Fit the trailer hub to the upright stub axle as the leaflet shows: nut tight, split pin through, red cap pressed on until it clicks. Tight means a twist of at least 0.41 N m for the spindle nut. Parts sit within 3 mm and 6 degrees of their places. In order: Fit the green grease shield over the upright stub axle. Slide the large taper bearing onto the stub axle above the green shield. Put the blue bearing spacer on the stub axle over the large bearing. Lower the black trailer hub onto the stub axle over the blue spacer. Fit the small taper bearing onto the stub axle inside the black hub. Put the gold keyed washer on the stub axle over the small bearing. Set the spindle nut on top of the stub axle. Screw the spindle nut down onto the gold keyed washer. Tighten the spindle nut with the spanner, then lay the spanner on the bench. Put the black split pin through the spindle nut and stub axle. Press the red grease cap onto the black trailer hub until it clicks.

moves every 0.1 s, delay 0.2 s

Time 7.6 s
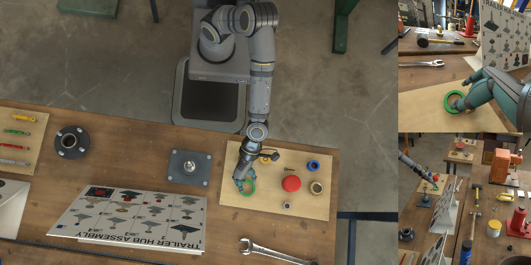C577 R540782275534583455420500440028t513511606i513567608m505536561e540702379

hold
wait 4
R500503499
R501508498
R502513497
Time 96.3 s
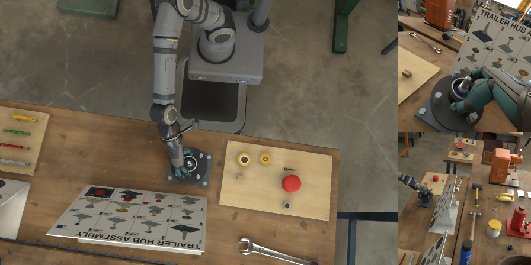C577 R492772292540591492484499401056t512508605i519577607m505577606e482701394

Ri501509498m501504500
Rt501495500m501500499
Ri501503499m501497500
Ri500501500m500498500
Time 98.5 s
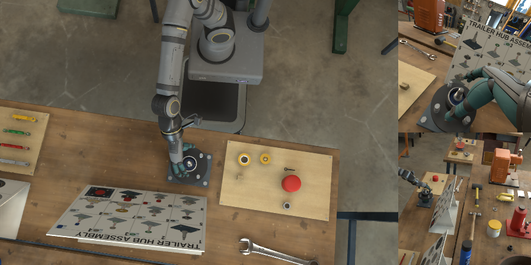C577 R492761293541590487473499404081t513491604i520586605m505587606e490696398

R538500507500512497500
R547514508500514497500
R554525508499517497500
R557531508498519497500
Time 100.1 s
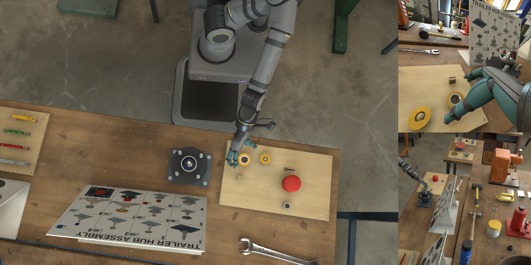C577 R538781300534585460423500436081t513489603i520588605m505589606e560706404

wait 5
R498492500
R498483500
R499470500
R499461500
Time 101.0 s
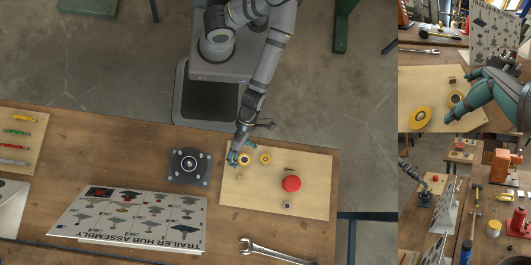C577 R538781299534585460423501436081t513489603i520588605m505589606e560707404

R499459500
R499464500e510510511
R499472500
R499479499
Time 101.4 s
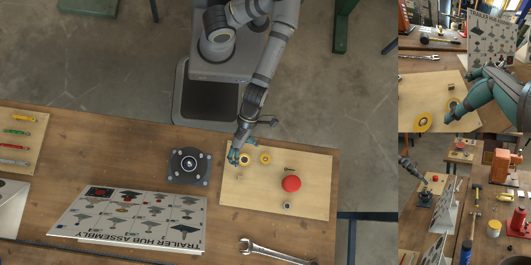C577 R538770300534585460423501436081t513489603i520588605m505589606e563710409

R499486499
R499491499
hold
hold
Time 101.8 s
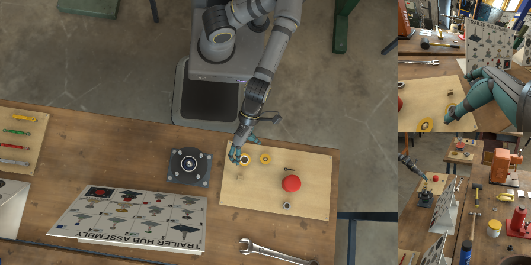C577 R538763300534585460423500436081t513489603i520588605m505589606e565712410

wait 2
R499499499499500500500
R498494499498499500500
R497484498496498499500
R493472497493496498500
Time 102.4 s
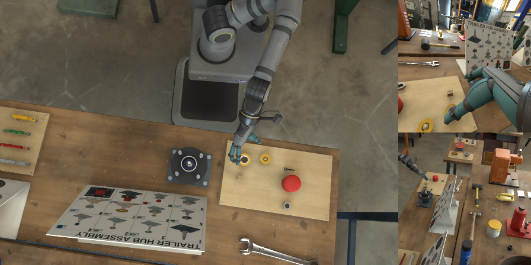C577 R538761300534585460423500436081t513489603i520588605m505589606e565712411

R489459496490495498500e484484510
R483449497486494497500e478481512
R475441497483494496500e471477514
R468437498481495496500e462473516
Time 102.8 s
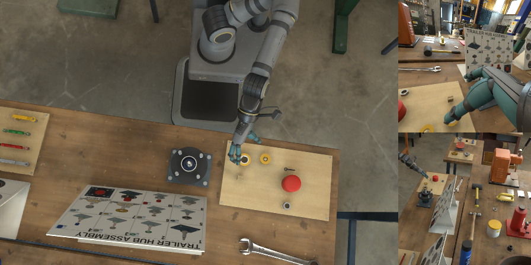C577 R537754299536582456426497433081t513489603i520588605m505589606e562708413

R465438497479496496500e453472517
R469446495479497495500e448473516
R478459492481499494500e446477513
R490473489485501494500e448481508
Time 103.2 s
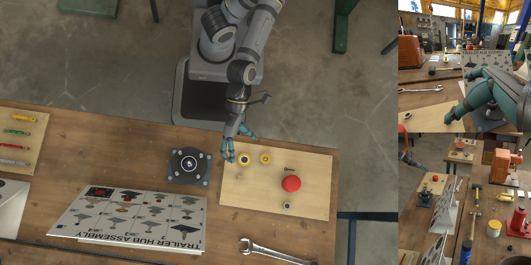C577 R529734298542570443430486430081t513489603i520588605m505589606e551700418

R500488488490502494500e452485503
R507502488495504494500e456488497
R510517489501505495500e460490491
R512531491507506497500e465492485
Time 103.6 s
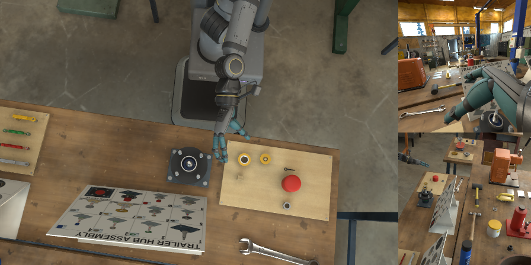C577 R524722295547556431429477433081t513489603i520588605m505589606e535694421

R514542494513506500500e471493480
R517551498517505502500e477495477
R519556503520503504500e483497475
R519557508521502506500e489498476
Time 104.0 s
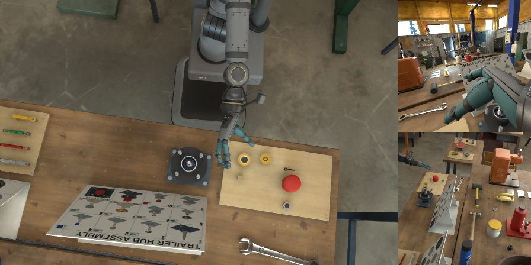C577 R528730292545557431424483437081t513489603i520588605m505589606e523691417

R519554512521501507500e494499477
R517548514520500507500e498500480
R515541515518499507500e500500483
R511532513514499505500
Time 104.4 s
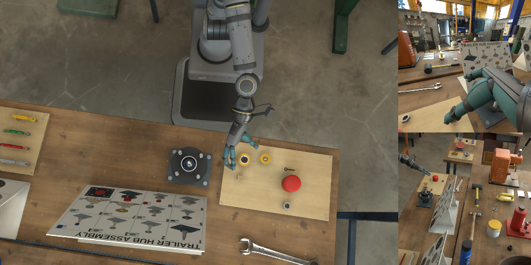C577 R534748294539573444422493437081t513489603i520588605m505589606e518690410

R508522510510499504500
R504513506506500502500
hold
hold
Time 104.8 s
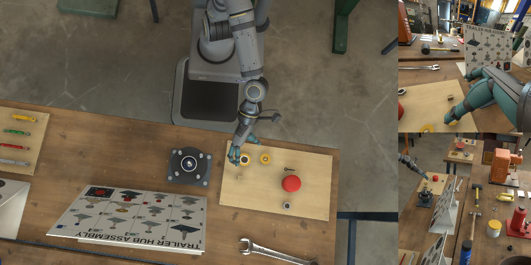C577 R537759298535583456423499436081t513489603i520588605m505589606e518690405

hold
hold
R499507499
R499517499
R499530500
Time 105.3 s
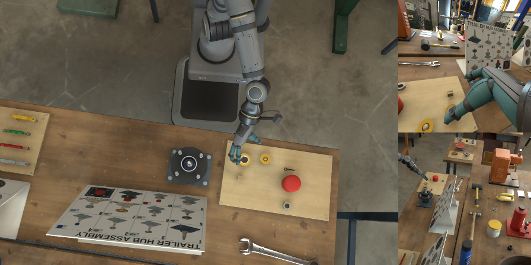C577 R538762300534585460423500436081t513489603i520588605m505589606e518690404

R500539500
R500540500
R500535500
R499527500
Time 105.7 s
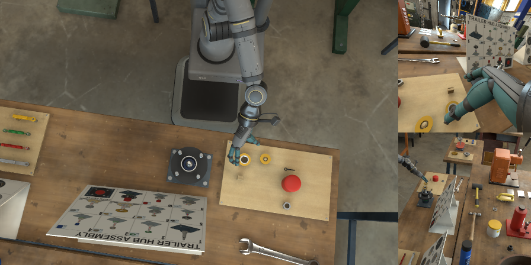C577 R538767299534585459423500436081t513489603i520588605m505589606e519690400

R499520500
R499514500
R499508500
R499504500
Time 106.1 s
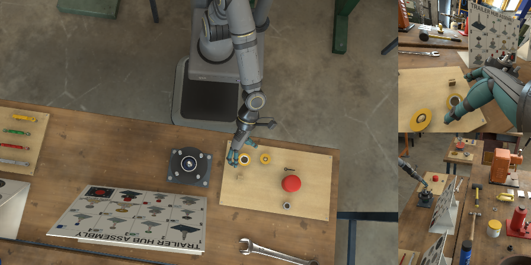C577 R538779300534585460423500436081t513489603i520588605m505589606e521691394

hold
hold
hold
R500500499
